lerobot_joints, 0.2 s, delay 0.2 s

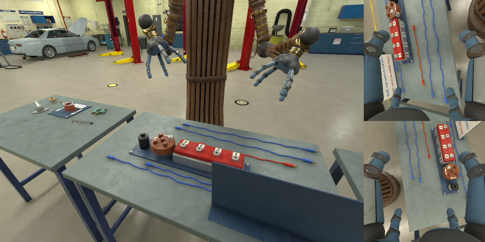R joints -31 -23 60 136 52 -98 75, 450 -350 377, 45 38 -81, 26 -92 -28, 195, tips 0 -110 179, 109 0 179, 0 109 179, -109 0 179. L joints 55 18 -56 101 49 -96 14, 642 163 301, 14 -57 -81, -99 -6 -13, 195, tips 0 110 179, 110 0 179, 0 -110 179, -110 0 179. Torso joints 713. Base. Camera 1427 -334 592, -86 5 -51, 7 100 -2
{"right_j1.pos": -30.8, "right_j2.pos": -22.9, "right_j3.pos": 59.6, "right_j4.pos": 136.3, "right_j5.pos": 51.7, "right_j6.pos": -97.9, "right_j7.pos": 75.3, "right_grip.pos": 100, "right_thumb_x.pos": 0.0, "right_thumb_y.pos": -109.6, "right_thumb_z.pos": 178.9, "right_index_x.pos": 109.4, "right_index_y.pos": 0.0, "right_index_z.pos": 179.0, "right_middle_x.pos": 0.0, "right_middle_y.pos": 109.4, "right_middle_z.pos": 179.0, "right_ring_x.pos": -109.4, "right_ring_y.pos": 0.0, "right_ring_z.pos": 179.0, "left_j1.pos": 54.6, "left_j2.pos": 17.7, "left_j3.pos": -55.5, "left_j4.pos": 101.3, "left_j5.pos": 49.5, "left_j6.pos": -96.0, "left_j7.pos": 14.4, "left_grip.pos": 100, "left_thumb_x.pos": 0.0, "left_thumb_y.pos": 109.8, "left_thumb_z.pos": 178.8, "left_index_x.pos": 109.9, "left_index_y.pos": 0.0, "left_index_z.pos": 178.8, "left_middle_x.pos": 0.0, "left_middle_y.pos": -109.9, "left_middle_z.pos": 178.8, "left_ring_x.pos": -109.9, "left_ring_y.pos": 0.0, "left_ring_z.pos": 178.8, "t1.pos": 713.4, "forward.pos": 0.0, "left.pos": 0.0, "turn_left.pos": 0.0}

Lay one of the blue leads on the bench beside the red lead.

{"right_j1.pos": -31.3, "right_j2.pos": -22.4, "right_j3.pos": 60.0, "right_j4.pos": 136.0, "right_j5.pos": 51.4, "right_j6.pos": -98.3, "right_j7.pos": 75.3, "right_grip.pos": 100, "right_thumb_x.pos": 0.0, "right_thumb_y.pos": -109.6, "right_thumb_z.pos": 178.9, "right_index_x.pos": 109.4, "right_index_y.pos": 0.0, "right_index_z.pos": 179.0, "right_middle_x.pos": 0.0, "right_middle_y.pos": 109.4, "right_middle_z.pos": 179.0, "right_ring_x.pos": -109.4, "right_ring_y.pos": 0.0, "right_ring_z.pos": 179.0, "left_j1.pos": 54.3, "left_j2.pos": 18.1, "left_j3.pos": -55.5, "left_j4.pos": 100.8, "left_j5.pos": 49.7, "left_j6.pos": -95.8, "left_j7.pos": 14.5, "left_grip.pos": 100, "left_thumb_x.pos": 0.0, "left_thumb_y.pos": 109.8, "left_thumb_z.pos": 178.8, "left_index_x.pos": 109.9, "left_index_y.pos": 0.0, "left_index_z.pos": 178.8, "left_middle_x.pos": 0.0, "left_middle_y.pos": -109.9, "left_middle_z.pos": 178.8, "left_ring_x.pos": -109.9, "left_ring_y.pos": 0.0, "left_ring_z.pos": 178.8, "t1.pos": 713.4, "forward.pos": 6.0, "left.pos": 2.1, "turn_left.pos": -0.7}
